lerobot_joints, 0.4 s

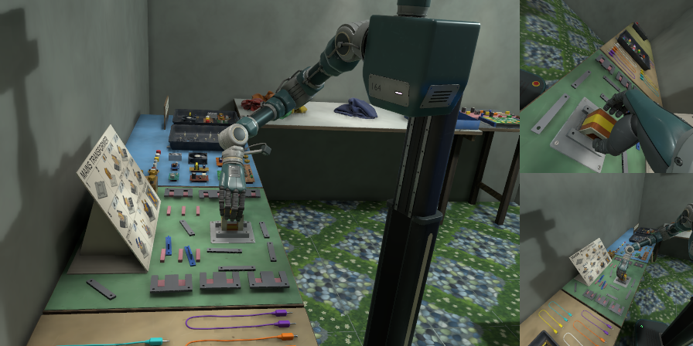R joints -10 57 -19 102 84 -49 -68, 363 -253 70, 6 -1 -100, 33 94 1, 58, tips 15 10 125, 21 83 126, 4 83 125, -13 83 121, -27 86 109. Torso joints 869. Base. Camera 897 803 644, -47 -81 -35, -88 48 7
{"j1.pos": -10.0, "j2.pos": 57.1, "j3.pos": -19.2, "j4.pos": 102.1, "j5.pos": 84.1, "j6.pos": -48.6, "j7.pos": -68.3, "grip.pos": 61, "thumb_x.pos": 15.2, "thumb_y.pos": 9.6, "thumb_z.pos": 124.6, "index_x.pos": 21.2, "index_y.pos": 82.8, "index_z.pos": 125.7, "middle_x.pos": 3.8, "middle_y.pos": 83.1, "middle_z.pos": 125.4, "ring_x.pos": -12.8, "ring_y.pos": 83.4, "ring_z.pos": 121.5, "little_x.pos": -27.4, "little_y.pos": 85.8, "little_z.pos": 109.0, "t1.pos": 869.4, "forward.pos": 0.0, "left.pos": 0.0, "turn_left.pos": 0.0}

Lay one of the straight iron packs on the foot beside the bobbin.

{"j1.pos": -11.3, "j2.pos": 61.1, "j3.pos": -16.7, "j4.pos": 107.3, "j5.pos": 85.2, "j6.pos": -49.3, "j7.pos": -64.1, "grip.pos": 61, "thumb_x.pos": 15.4, "thumb_y.pos": 9.2, "thumb_z.pos": 124.6, "index_x.pos": 21.2, "index_y.pos": 82.4, "index_z.pos": 125.7, "middle_x.pos": 3.8, "middle_y.pos": 83.0, "middle_z.pos": 125.5, "ring_x.pos": -12.7, "ring_y.pos": 83.6, "ring_z.pos": 121.5, "little_x.pos": -27.3, "little_y.pos": 86.0, "little_z.pos": 108.9, "t1.pos": 869.4, "forward.pos": -0.1, "left.pos": -0.1, "turn_left.pos": 0.0}
